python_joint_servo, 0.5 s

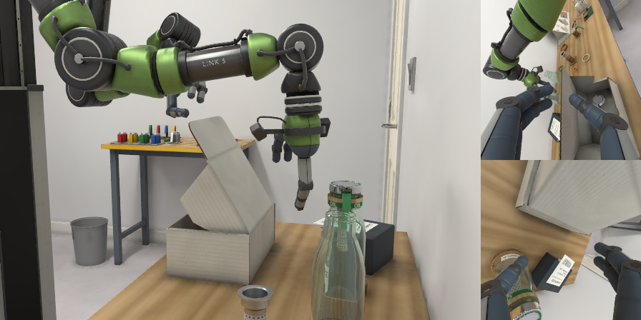R joints -8 27 72 -3 -94 -109, 607 -74 196, -22 54 -81, -40 70 59, 100, tips 0 -59 145, 12 58 147, -12 58 147. L joints -17 -20 138 29 -105 -7, 382 1 325, 55 -70 -46, -60 5 -80, 24, tips 0 21 145, 12 -20 146, -12 -20 147. Torso joints 776. Base. Camera 737 -912 362, -26 95 -16, 97 26 0
right.servo_j([-0.137, 0.480, 1.249, -0.048, -1.645, -1.910])
right.gripper.move(0.100)
right.move_thumb(0.000, -0.059, 0.145)
right.move_index(0.012, 0.058, 0.147)
right.move_middle(-0.012, 0.058, 0.147)
left.servo_j([-0.296, -0.342, 2.416, 0.510, -1.827, -0.118])
left.gripper.move(0.024)
left.move_thumb(0.000, 0.021, 0.145)
left.move_index(0.012, -0.020, 0.146)
left.move_middle(-0.012, -0.020, 0.147)
torso.move(0.776)
base.move(0.000, 0.000, 0.000)

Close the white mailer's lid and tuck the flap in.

right.servo_j([-0.252, 0.524, 1.004, 0.049, -1.578, -1.870])
left.servo_j([-0.244, -0.297, 2.397, 0.579, -1.870, -0.100])
left.move_thumb(0.000, 0.020, 0.145)
left.move_index(0.012, -0.021, 0.146)
